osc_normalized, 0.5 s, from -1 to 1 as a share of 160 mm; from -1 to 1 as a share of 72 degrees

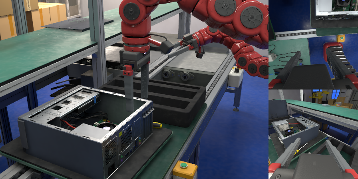R 703 -181 1127, 70 64 -32, 67 -74 -4, 80. L 556 446 1181, 0 0 -100, 0 -100 0, 80. Camera 237 1121 1518, 40 -83 -38, -90 -43 -1

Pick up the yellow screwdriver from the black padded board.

[-0.001, -0.003, -0.001, 0.000, 0.000, 0.000, -1.00, 0.134, -0.261, -0.095, -0.172, -0.062, 0.008, -0.05]
